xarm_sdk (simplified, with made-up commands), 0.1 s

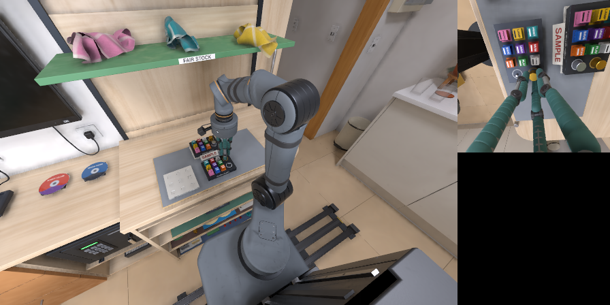R 439 -37 64, 0 0 -100, 78 62 0, 19. Base. Head -24 48. Camera 11 136 581, 61 -28 -74, -41 -91 0
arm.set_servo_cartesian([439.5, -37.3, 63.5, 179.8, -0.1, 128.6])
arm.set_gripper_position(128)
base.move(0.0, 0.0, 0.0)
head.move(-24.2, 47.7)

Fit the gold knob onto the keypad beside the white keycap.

arm.set_servo_cartesian([439.7, -37.4, 55.0, 179.8, -0.2, 128.6])
arm.set_gripper_position(66)
base.move(0.0, 0.2, 0.0)
